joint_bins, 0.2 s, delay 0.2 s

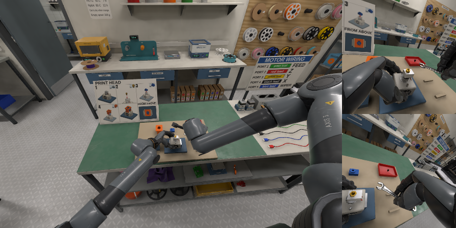R joints 86 68 -117 124 39 -75 140, 533 -244 112, 6 -1 -100, 67 -74 5, 5, tips 16 36 124, 24 57 125, 6 58 124, -14 43 56. L joints 24 13 -47 85 29 -32 59, 573 -130 57, -9 -75 -65, -99 13 -1, 51, tips 16 -13 123, 27 -80 125, 6 -81 125, -14 -43 56. Torso joints 756. Camera 132 -19 667, 73 -17 -66, -22 -98 0

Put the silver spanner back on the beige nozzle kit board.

122 120 139 112 156 114 149 0 128 128 128 128 128 128 128 128 128 128 128 128 128 128 128 128 128 128 128 171 128 135 128 128 123 128 128 123 128 128 128 131 128
